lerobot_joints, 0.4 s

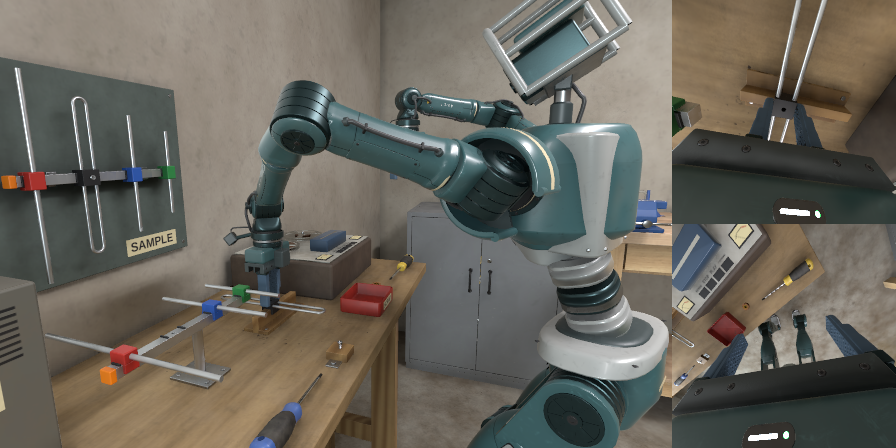R joints 121 24 -97 85 -62 98 -118, 458 -85 305, 0 0 -100, 0 -100 0, 110. L joints -51 126 24 95 112 -58 48, 456 397 55, 0 1 -100, 44 -90 -1, 30. Torso joints 377. Base. Camera -249 823 366, 74 -65 -18, -67 -75 -2
{"right_j1.pos": 121.0, "right_j2.pos": 23.9, "right_j3.pos": -97.0, "right_j4.pos": 85.1, "right_j5.pos": -62.2, "right_j6.pos": 98.2, "right_j7.pos": -118.4, "right_grip.pos": 100, "left_j1.pos": -51.4, "left_j2.pos": 126.4, "left_j3.pos": 24.5, "left_j4.pos": 95.0, "left_j5.pos": 111.8, "left_j6.pos": -58.0, "left_j7.pos": 48.2, "left_grip.pos": 27, "t1.pos": 377.5, "forward.pos": 0.0, "left.pos": 0.0, "turn_left.pos": 0.0}

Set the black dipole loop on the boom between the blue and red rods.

{"right_j1.pos": 121.1, "right_j2.pos": 23.9, "right_j3.pos": -96.9, "right_j4.pos": 85.3, "right_j5.pos": -62.2, "right_j6.pos": 98.2, "right_j7.pos": -118.3, "right_grip.pos": 100, "left_j1.pos": -48.7, "left_j2.pos": 125.8, "left_j3.pos": 24.3, "left_j4.pos": 95.7, "left_j5.pos": 112.2, "left_j6.pos": -60.2, "left_j7.pos": 48.0, "left_grip.pos": 0, "t1.pos": 377.5, "forward.pos": -0.1, "left.pos": 0.0, "turn_left.pos": 0.0}
